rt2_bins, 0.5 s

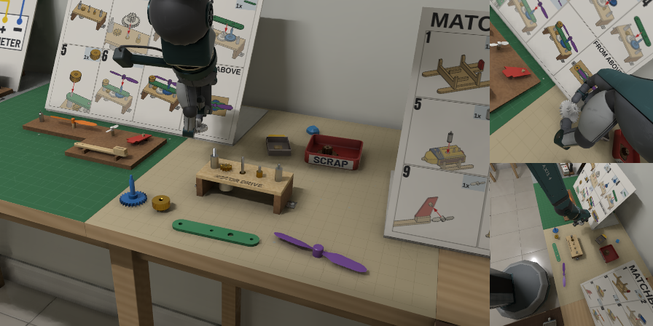R 643 115 51, 0 0 -100, 99 16 0, 20, tips 17 22 107, 17 70 108, 6 44 64. Base. Camera -12 -189 364, 84 28 -46, 33 -94 2

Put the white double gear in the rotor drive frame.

0 93 81 145 128 128 110 241 128 128 128 128 128 128 128 128 128 128 128 128
